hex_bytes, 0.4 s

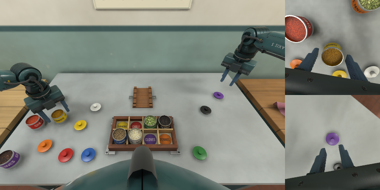R 406 396 477, 0 100 0, 71 0 -70, 32. L -364 455 327, 0 100 -1, 71 0 70, 68. Base. Head 0 46. Camera 501, 0 72 70, 100 0 0

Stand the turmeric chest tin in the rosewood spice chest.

800800800800800800B5F8027FE80D800800800BF9800800800800800
